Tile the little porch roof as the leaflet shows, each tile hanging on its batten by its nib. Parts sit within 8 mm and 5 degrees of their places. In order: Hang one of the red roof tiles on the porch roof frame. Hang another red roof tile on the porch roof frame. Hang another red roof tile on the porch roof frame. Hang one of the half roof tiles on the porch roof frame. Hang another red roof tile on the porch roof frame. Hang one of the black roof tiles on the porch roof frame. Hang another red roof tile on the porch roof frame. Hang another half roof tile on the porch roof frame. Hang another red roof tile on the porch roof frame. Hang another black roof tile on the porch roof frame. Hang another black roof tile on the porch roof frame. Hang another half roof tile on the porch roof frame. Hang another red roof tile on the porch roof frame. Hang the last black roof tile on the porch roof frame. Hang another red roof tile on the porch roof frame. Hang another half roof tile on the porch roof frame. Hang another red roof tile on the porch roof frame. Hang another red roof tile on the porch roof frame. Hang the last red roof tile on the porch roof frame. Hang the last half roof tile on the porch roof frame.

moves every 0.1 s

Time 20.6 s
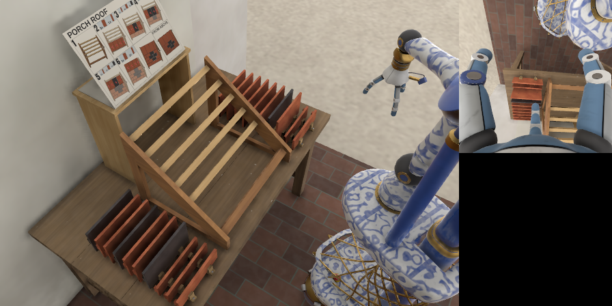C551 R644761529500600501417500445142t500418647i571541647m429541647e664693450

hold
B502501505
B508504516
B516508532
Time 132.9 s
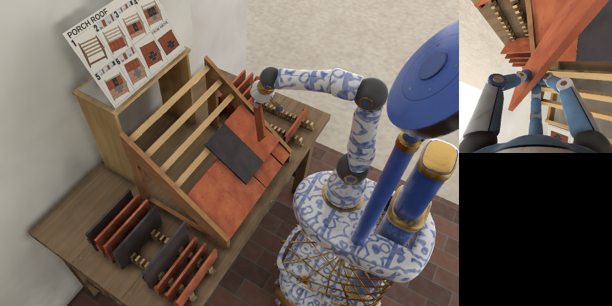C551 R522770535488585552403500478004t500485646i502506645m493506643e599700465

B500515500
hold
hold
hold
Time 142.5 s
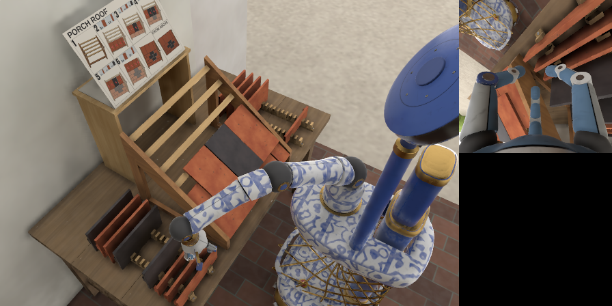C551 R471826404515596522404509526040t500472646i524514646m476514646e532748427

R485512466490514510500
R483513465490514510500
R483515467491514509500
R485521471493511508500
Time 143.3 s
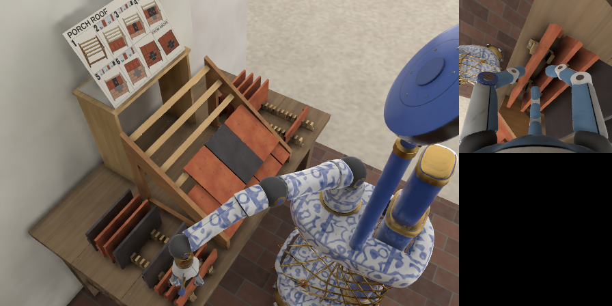C551 R461840382499600501415499553040t500472646i524514646m476514646e530760422

R500502499
hold
hold
R507512512t500503500i497499500m503498500
R514523522499500500500t500504500i496498500m504498500
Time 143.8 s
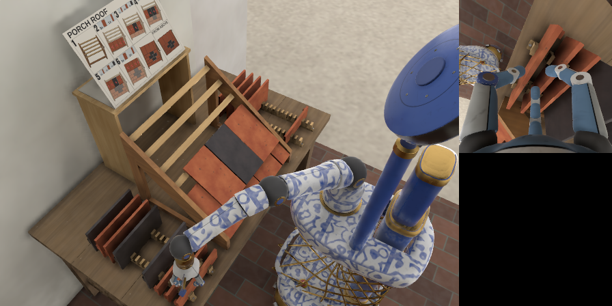C551 R462843384499600500415499553039t500473646i524514646m476514646e530758422

R514523521t500504500m504498500
R509518512t500504500i496498500m504498500
R504511505t500504500i496498500m504498500
R501504502t500504500i496498500m504498500
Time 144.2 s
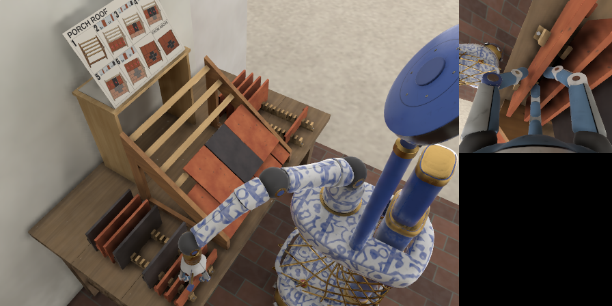C551 R466851390499600499415499553028t500478646i519511646m481511647e531753426

Rt500504500i496498500m504498500
R500500500t500504500i496498500m504498500
Rt500504500i496498500m504498500
Rt500504500i496497500m504497500
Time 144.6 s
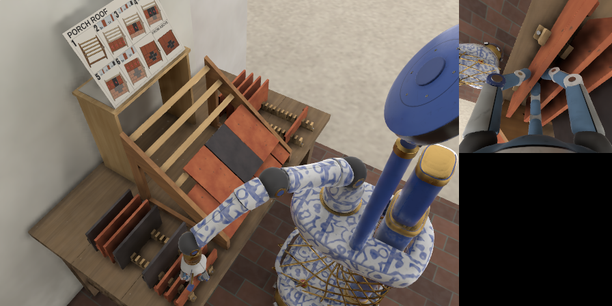C551 R466851390499600500415499553019t500482646i515509646m485509647e530754426

Rt500499500i496497500m504497500
Ri496497500m500499500
Ri495497500
Ri495497500
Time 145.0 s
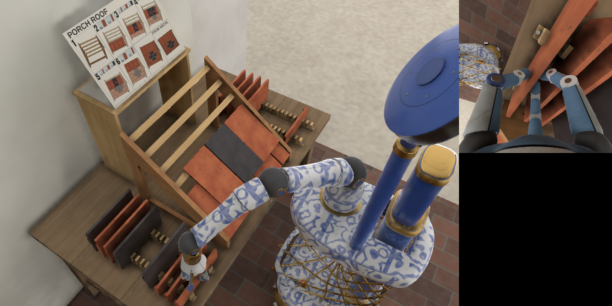C551 R466851390499600500415499553015t500481647i511507647m487507647e530754426

Ri495496500
Ri494496499
Rt500507497i491494494m509495495
Rt500519491i478486482m523487485
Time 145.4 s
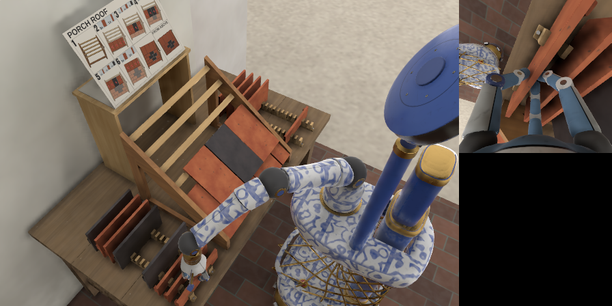C551 R466851390499600500415499553010t500481647i506505647m488506646e530754426

Rt500529482i470480469m532482473
Rt500530480i470480468m531482471
R500498500t500530480i470480469m530482472
R500491500t500529482i469480468
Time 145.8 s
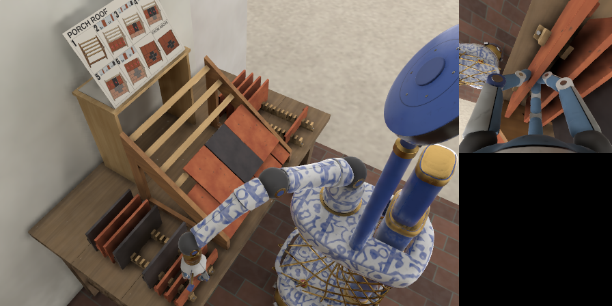C551 R466851390499600500415499553004t500484645i503505645m493505644e530754426

R501483500
R503472502
R506463505
R513456511499501500500
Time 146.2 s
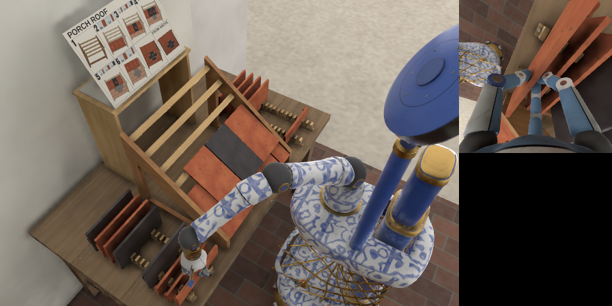C551 R466843390499600500415499553004t500484645i503505645m493505644e533747427

R521455517498502500500
R529461526497504500500
R535470533495506501500
R536477538493509502500
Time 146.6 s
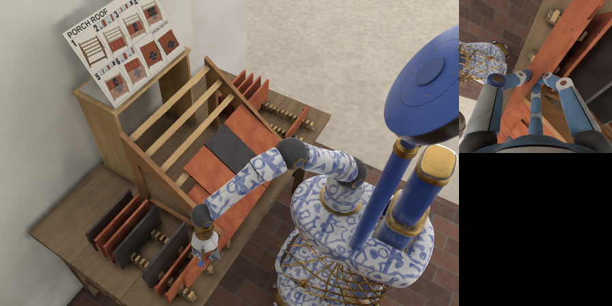C551 R478825401497600495418501557004t500484645i503505645m493505644e545726436

R535480541491512503500
R530482541489513503500
R524483538488514503500
R517484534488515503500
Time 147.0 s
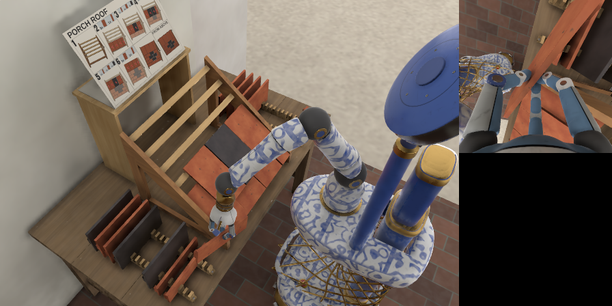C551 R490818417489598481430506571004t500484645i503505645m493505644e560711451

R511486532488515503500
R507487529488514504500
R503488527488514504500
R500488525488514504500
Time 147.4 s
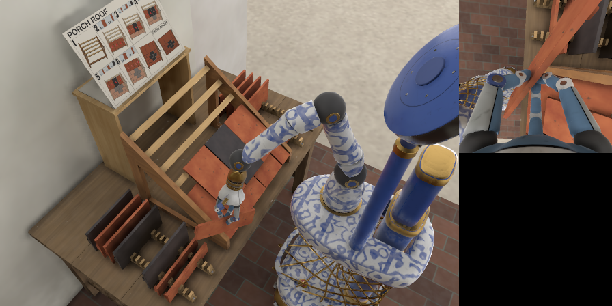C551 R493813428480593468443515581004t500484645i503505645m493505644e570706459

R498489524488514504500
R496490523488515504500
R494490521488515504500
R492490520488514504500
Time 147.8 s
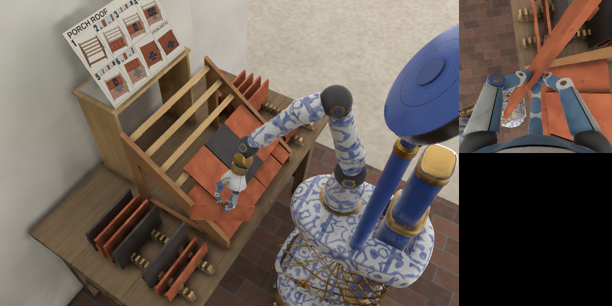C551 R491809437466585459461527588004t500484645i503505645m493505644e575704464

R491491520488514504500
R490491519488515504500
R489491518488515504500
R487491517488514505500
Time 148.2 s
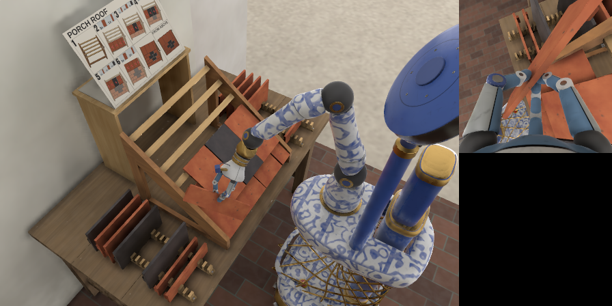C551 R486804446451573453480543588004t500484645i503505645m493505644e577704468

R486492517488514505500
R485494516488515505500
R484496515488514504500
R484505514489512504500
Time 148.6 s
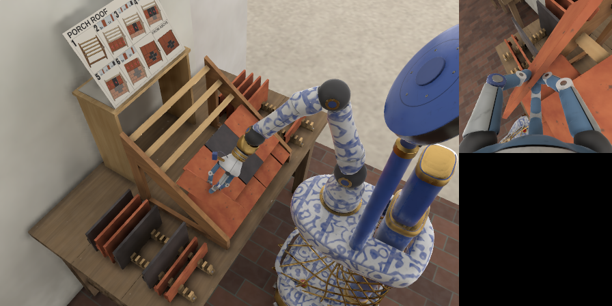C551 R479802453437561453494557582004t500484645i503505645m493505644e574706472

R486514512492510503500
R490518509495506502500
R494515505498503501500t500528482
R497509502
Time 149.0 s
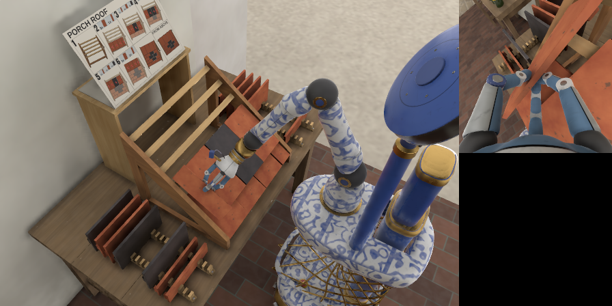C551 R474808457431556454500564577004t500484645i503505645m493505644e567710477

hold
hold
hold
R497507503502499503500
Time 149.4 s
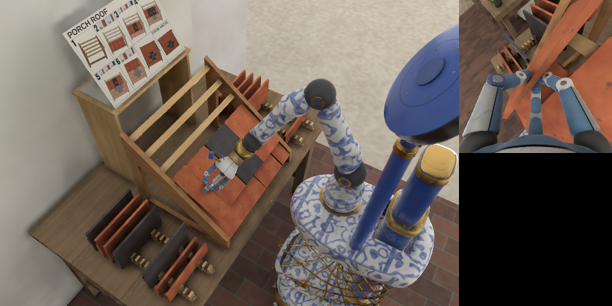C551 R473809457430555455500563577004t500484645i503505645m493505644e566710478

R493515506504499505500
R492516507503500504500
R495511504501500502500
R497508504499499502500
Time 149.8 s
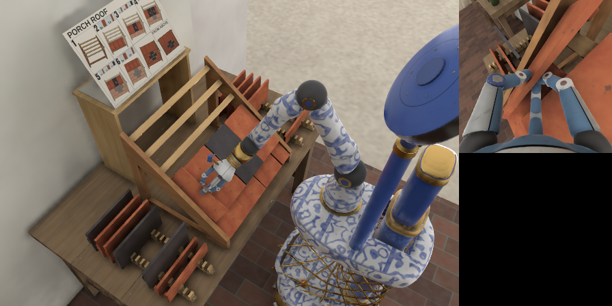C551 R470815459428554456496561579004t500484645i503505645m493505644e561714481

R497508505497498502500
R497509505497498502500
R498509503498499501500
R500508500
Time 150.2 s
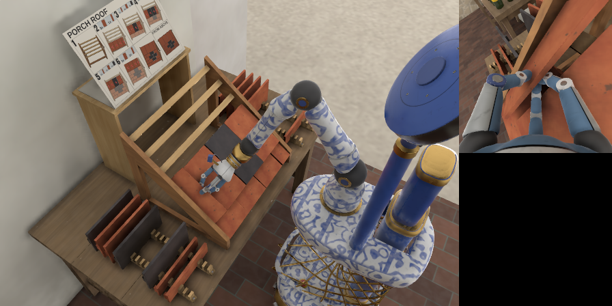C551 R470818460428550452493564577004t500485644i503506645m493506644e557718485

R502506498500500500500
R502505498i469478467
hold
hold
R500501499t500514493i482487486m517489488
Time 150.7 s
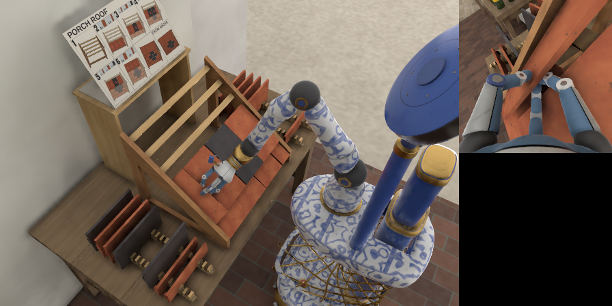C551 R470819460428549451492564577004t500485644i503506645m493506644e556718485

R500499500500500500500t500501500i499500500m501500500
Rt500499500i501500500m499500500
Rt500499499i501500499m499500499
Rt500498500i501500499m499500499
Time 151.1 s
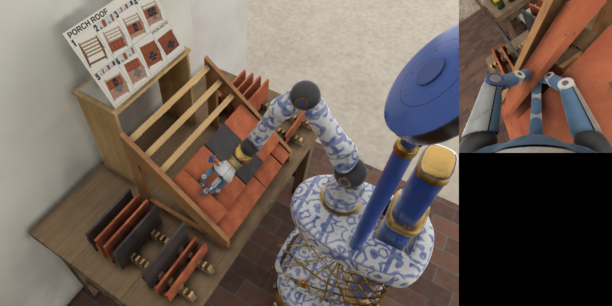C551 R471819460428549451492564576009t500483645i505508647m492507645e557718485

Rt500498500i501500499m498501500
R501500500t500494501i508502500m493504501
R502499500t500493501i512503500m490505502
R507500501t500496501i513503500m489505502
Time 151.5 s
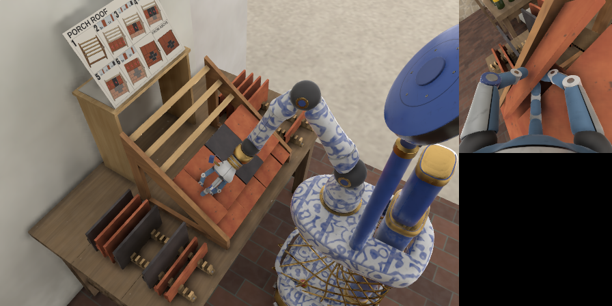C551 R471819460428549451492564577022t500476646i513510646m486508645e557718485

R514501503t500500501i508501501m489505503
R523501506t500502501i505500501m492504502
R527500507t500503500m494503501
R519500505t500502500i501498500m502499500
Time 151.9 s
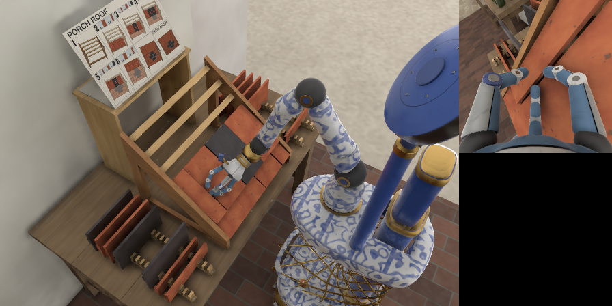C551 R480819462428549452492564577032t500478647i521511647m477513647e561716485

Ri499499500m504498500
R501501500i498499499
Ri498500500m503499500
R501498500t500497500i501502500m499501500
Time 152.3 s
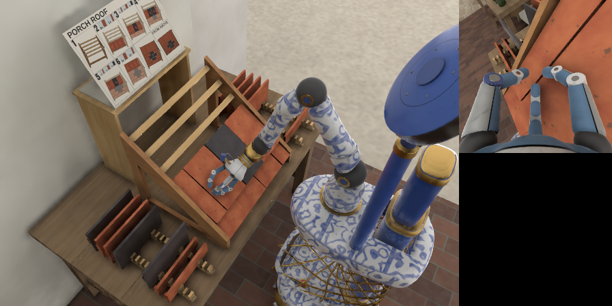C551 R481819462428549451492564577027t500479647i519511647m481511647e561716486

R507491502t500493500i505503500m495503500
R515483506501499500500i505503500
R522475515503497499500
R525473523505494498500
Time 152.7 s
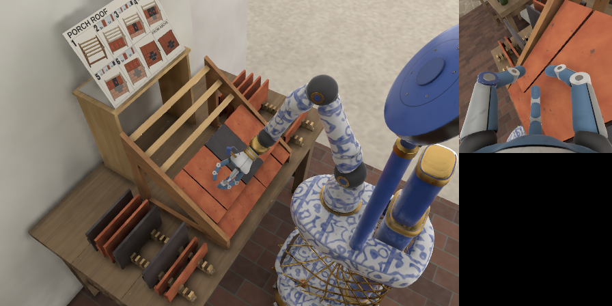C551 R488811467430551451491562578039t500472647i524514647m476514647e569711483

R524477534507491497500
R521484542509490496500
R519489546510489496500
R518491547510488496500
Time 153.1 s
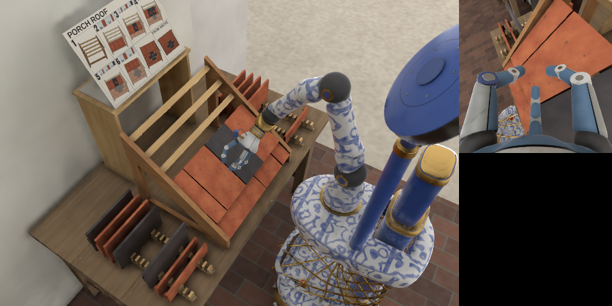C551 R497805484439561449481551584040t500472647i524514647m476514647e577707482

R517492548510488495500
R516492548511489495500
R516492548511489496500
R517492548510489496500
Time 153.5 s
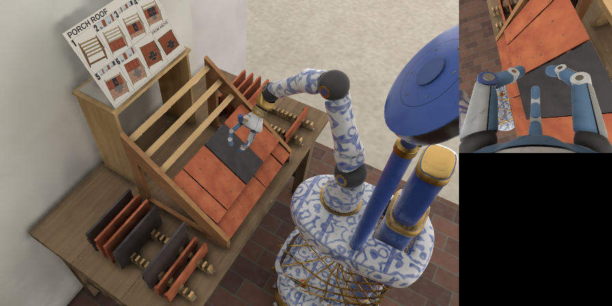C551 R504802504451572450470540587040t500472647i524514647m476514647e578708486

R517492548510489496500
R517492546511489496500
R516492543510489496500
R514493540509490496500
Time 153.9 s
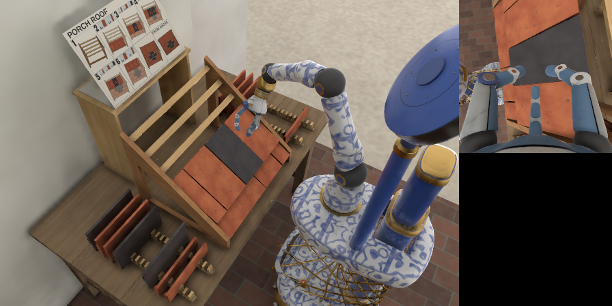C551 R512799523463581455458529586040t500472647i524514647m476514647e576711492

R511495533507493497500
R508496523505495498500
R505498512503497499500
hold
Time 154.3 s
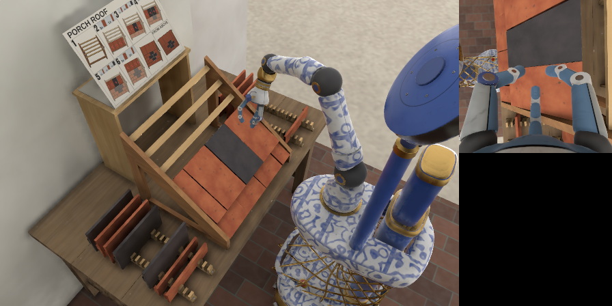C551 R515797532468585458453525585040t500472647i524514647m476514647e575714495

hold
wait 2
R500499500
R500495500e497495498
R500488500e497488498
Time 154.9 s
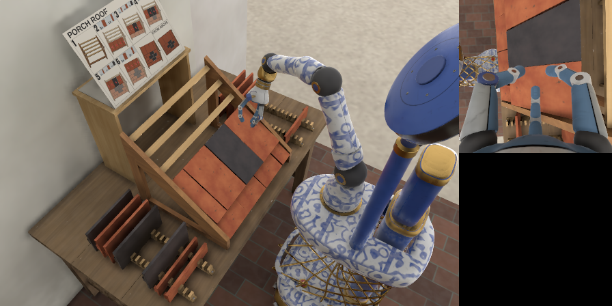C551 R515796532468585458453525585040t500472647i524514647m476514647e574713495

R499480499e499481499
R500474500e501478499
R500473500e501477499
R500476500e500478499
